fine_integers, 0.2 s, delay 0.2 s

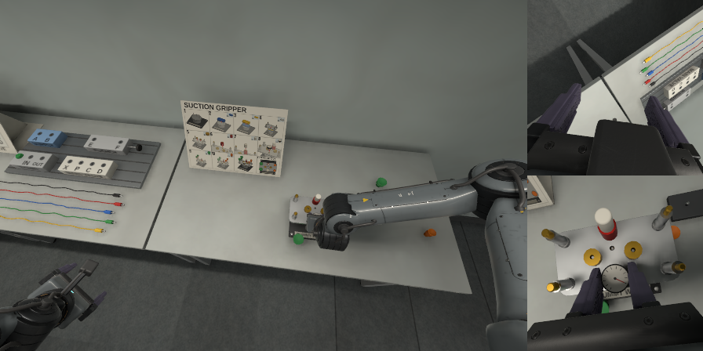R 412 -250 120, 47 -17 -86, -34 -94 0, 36. L 348 422 243, 41 24 -88, 73 49 47, 94. Base. Camera 224 -15 850, 47 -11 -87, -22 -98 0
41226,-25042,11991,29025,-5073,7851,3626,34793,42248,24298,13423,24829,6029,9400,0,0,0

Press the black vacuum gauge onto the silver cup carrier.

41231,-25041,10894,29038,-5095,7783,14,34766,42335,24307,13429,24832,6037,9400,9,19,2
